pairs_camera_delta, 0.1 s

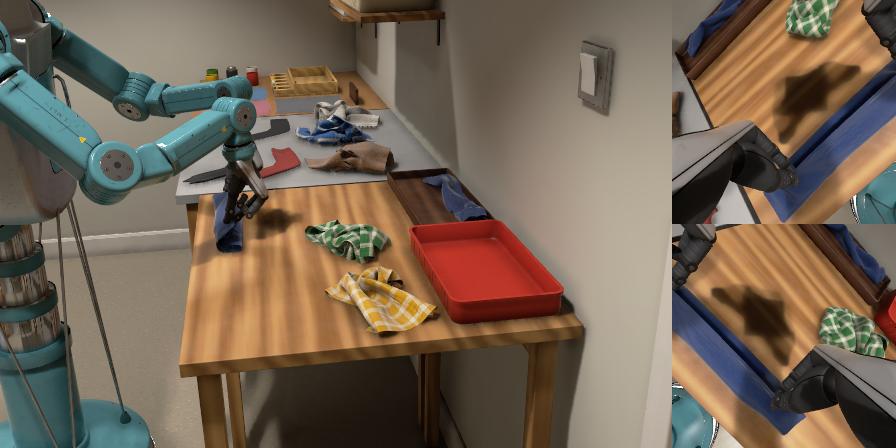R -215 -10 1550, -52 83 21, 84 43 34, 0, tips 14 40 126, 16 53 126, 7 45 63. L -244 -85 1753, -53 82 24, -84 -46 -29, 0, tips 16 -39 126, 18 -52 126, 6 -45 63. Base. Camera 603, -3 -93 -37

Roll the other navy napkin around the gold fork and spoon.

R: position x=+6 y=+3 z=+3 rotation rx=-0.4 ry=-1.6 rz=+4.2 thumb thumb_x=+2 thumb_y=+16 thumb_z=-5 index index_x=+2 index_y=-16 index_z=-6 middle middle_x=+0 middle_y=-1 middle_z=+1 | L: position x=+5 y=+4 z=+4 rotation rx=-0.4 ry=-1.6 rz=+4.2 thumb thumb_x=+0 thumb_y=-15 thumb_z=-5 index index_x=+1 index_y=+13 index_z=-5 middle middle_x=+0 middle_y=+0 middle_z=+0 | base forward=+0 left=+0 turn_left=+0.0
